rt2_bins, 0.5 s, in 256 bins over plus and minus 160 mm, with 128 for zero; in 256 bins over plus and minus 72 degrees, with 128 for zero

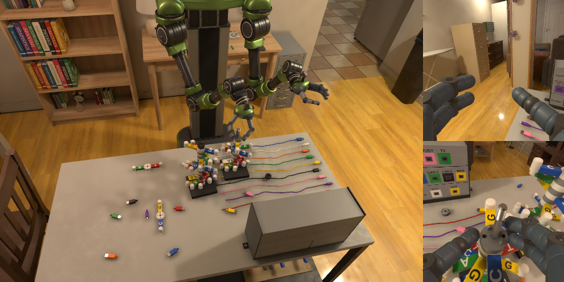R 658 -1 989, 78 -37 -50, -31 -93 22, 31, tips 0 -25 145, 12 21 146, -12 24 147. L 574 397 1076, 87 49 -5, 48 -86 -18, 43, tips 0 31 145, 12 -30 146, -12 -30 146. Base. Camera 1475 -298 1837, -68 15 -72, 19 98 2

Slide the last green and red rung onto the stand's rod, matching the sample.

0 98 133 161 127 125 127 166 128 123 128 128 134 128 128 133 128 125 33 83 131 141 89 167 128 128 128 128 128 128 128 128 128 128 128 128
